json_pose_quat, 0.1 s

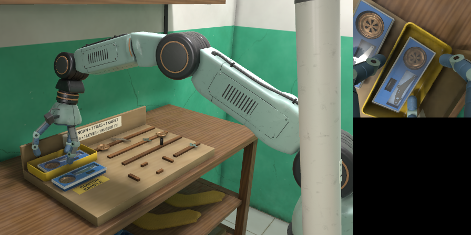R 625 189 74, 1 26 -96, 100 0 1, 93, tips 0 -54 147, 48 28 147, -47 28 147. Base. Camera -170 662 515, 58 -74 -35, -78 -63 3
{"arm": {"position": [0.625, 0.189, 0.074], "rotation": [0.092, -0.701, -0.701, -0.096], "gripper": 0.093, "thumb": [0.000, -0.054, 0.147], "index": [0.048, 0.028, 0.147], "middle": [-0.047, 0.028, 0.147]}, "base": [0.000, 0.000, 0.000]}

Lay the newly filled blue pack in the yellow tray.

{"arm": {"position": [0.624, 0.188, 0.081], "gripper": 0.092, "index": [0.047, 0.028, 0.147]}}
